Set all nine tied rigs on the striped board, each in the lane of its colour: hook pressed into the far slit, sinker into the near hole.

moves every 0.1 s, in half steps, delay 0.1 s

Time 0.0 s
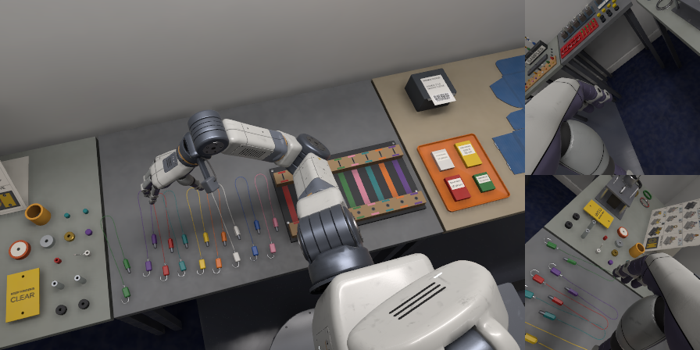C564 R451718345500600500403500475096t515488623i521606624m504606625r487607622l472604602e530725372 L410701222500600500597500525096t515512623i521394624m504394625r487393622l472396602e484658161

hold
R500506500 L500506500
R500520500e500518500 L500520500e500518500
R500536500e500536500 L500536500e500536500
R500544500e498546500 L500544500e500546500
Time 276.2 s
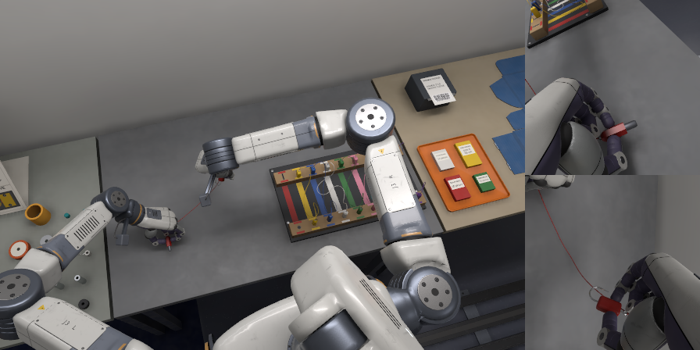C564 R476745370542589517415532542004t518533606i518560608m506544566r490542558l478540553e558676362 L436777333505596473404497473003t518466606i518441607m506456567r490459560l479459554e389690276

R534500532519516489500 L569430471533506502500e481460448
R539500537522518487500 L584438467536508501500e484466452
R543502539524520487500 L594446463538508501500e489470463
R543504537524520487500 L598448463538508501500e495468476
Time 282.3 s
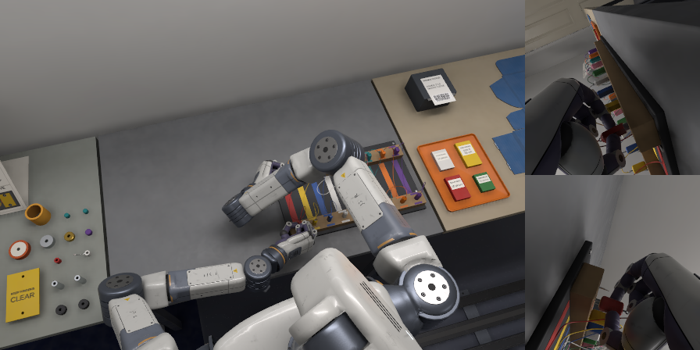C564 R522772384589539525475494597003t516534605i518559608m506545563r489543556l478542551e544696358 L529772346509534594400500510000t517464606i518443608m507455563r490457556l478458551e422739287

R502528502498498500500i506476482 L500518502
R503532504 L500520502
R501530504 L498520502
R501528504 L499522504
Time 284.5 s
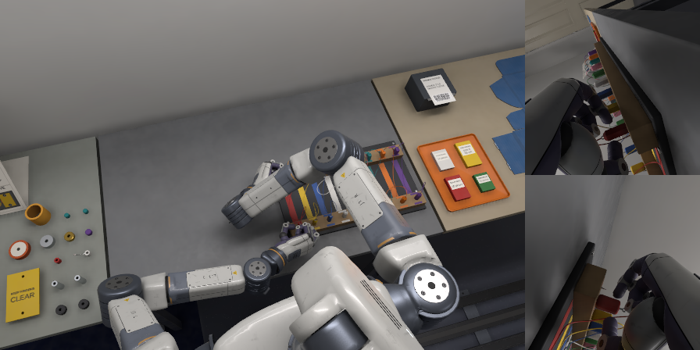C564 R520772383588539525475495597013t516527607i517567608m506543570r490541561l478540555e543697358 L529772344509534593400500510012t517472606i517434608m507456569r490459561l479460555e421739286

R477450495494496503500l500500502 L475442481496498501500i500501500m500501503r500500502l501501503
R482444498493494505500m500500501r500500502 L460436485494498501500r500500502
R480436501493492505500r500500502 L442430492490498499500l500500501
R478434501491492505500r500500502 L427432494490498499500l500500501e430416493
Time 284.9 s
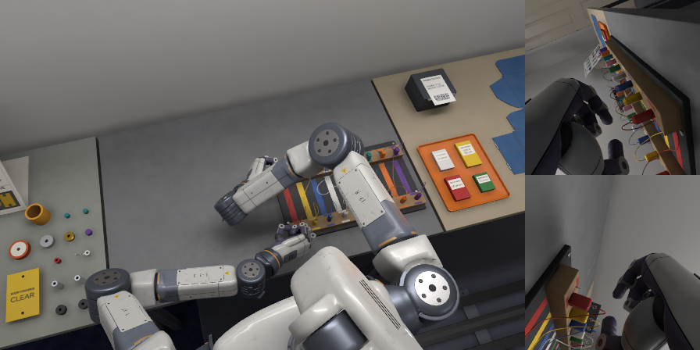C564 R516763382587541527472497596012t517527607i517566608m506544574r490541563l478540559e543689359 L524761340509537593400500509010t517471606i517435608m507457574r490460565l479461559e415732288

R474430501489492506500l501499501 L417432495490496499500
R472430502489492506500r500499501 L414432493488496500500
R472430502491492505500r500499501e508446499 L416432493488498500500
R474430503491492505500e512446498 L416432493490498499500
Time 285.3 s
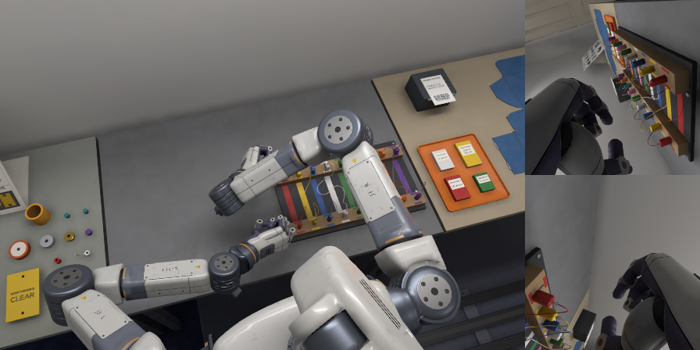C564 R511749382584547529466503594012t517528607i517566608m506543574r490541565l479539560e546679360 L508748339507544590400501507009t517470606i517435608m507457574r490460566l479461560e400715285

R474430501491490505500e512448496 L416434493490498499500
R472432502489490506500 L416434493490498499500
R474438501491492505500 L425440494490498499500
R480446503493494505500 L435450495490498499500
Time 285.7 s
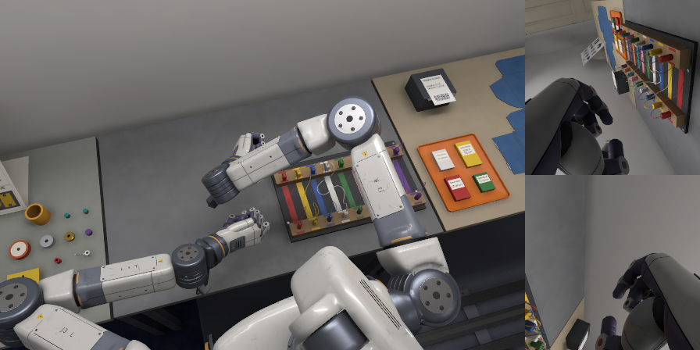C564 R505735382580552531460508591012t517528607i517566608m506543574r490540566l479539560e548668359 L491734337506550586400502506009t517470606i517435608m507457574r490460566l479461560e387693272

R486460502494496503500 L451464498
R490474501496496501500 L468476500496498501500
R494490501498498500500 L484488500
hold
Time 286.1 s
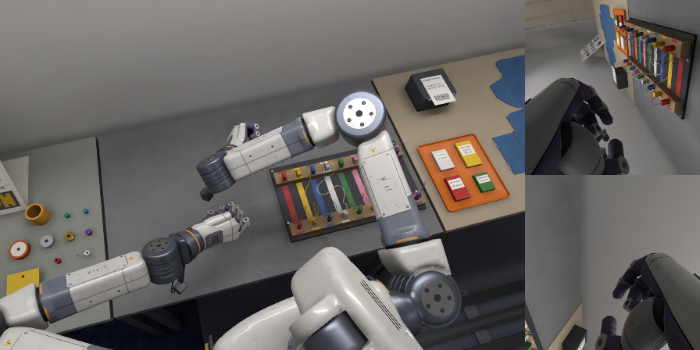C564 R502726383578555531457511589012t517528607i517566608m506543574r490540566l479539560e550663358 L481726336506554584400503505009t517470606i517435608m507457574r490460566l479461560e383680261

hold
hold
hold
hold
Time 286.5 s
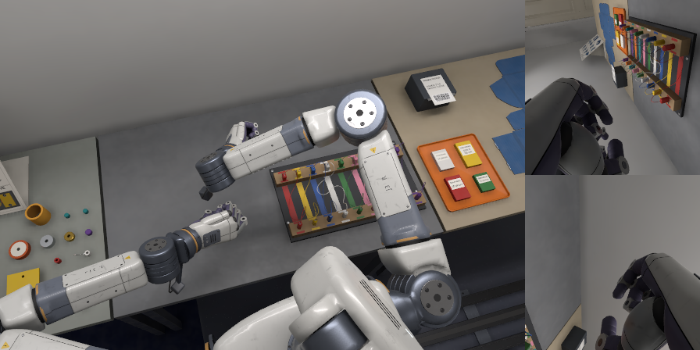C564 R502726383577555531456511589012t517528607i517566608m506543574r490540566l479539560e550663358 L480726336505555584400503505009t517470606i517435608m507457574r490460566l479461560e383679260

hold
hold
hold
hold
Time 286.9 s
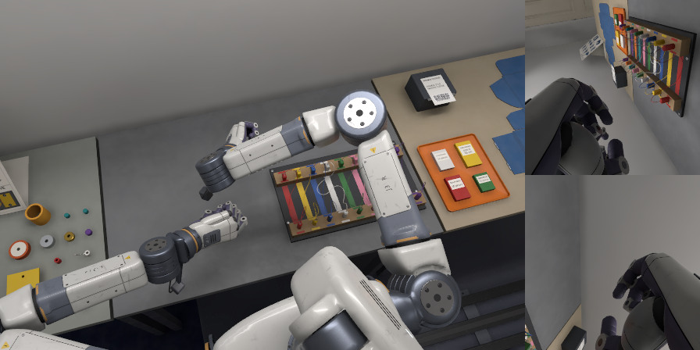C564 R502726383577555531456511589012t517528607i517566608m506543574r490540566l479539560e550663358 L480726336505555584400503505009t517470606i517435608m507457574r490460566l479461560e383679260

done
